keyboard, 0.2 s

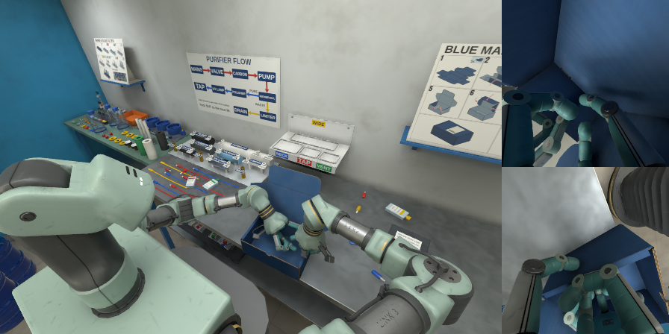R 137 725 461, -5 99 11, -100 -6 7, 12, tips 0 -19 138, -14 -13 93, -4 3 143. L 101 753 496, 55 65 -52, -39 75 53, 11, tips 0 -2 146, 17 -9 109, -16 -10 108. Base. Camera 784, -5 59 80, 100 8 0

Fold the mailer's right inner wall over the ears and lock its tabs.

R> f2 w1 i1 l1 x4 L> x1
